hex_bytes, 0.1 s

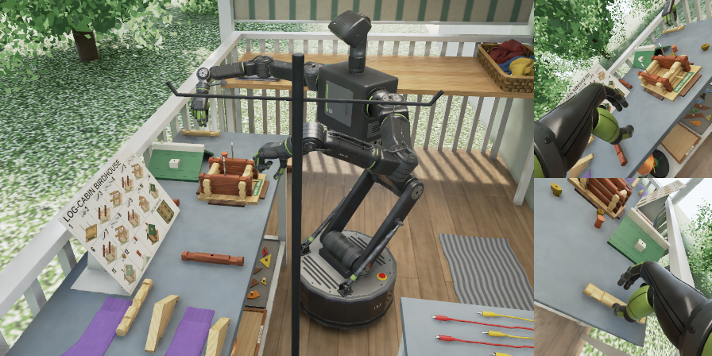R -322 866 1919, 1 100 -1, -18 -1 -98, 36, tips 15 21 124, 24 72 125, 6 72 125, -10 40 66, -21 39 60. L -13 699 1165, -21 97 13, 83 24 -51, 37, tips 15 -21 124, 24 -73 125, 6 -73 125, -10 -40 66, -22 -39 59. Base. Camera 942, -1 53 85, 100 3 0

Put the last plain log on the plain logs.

7FA7F4806800800800A008008008008008008008008008008008008008008008008008008008008008009E7800800800800800800800800800800800800800800800800800800
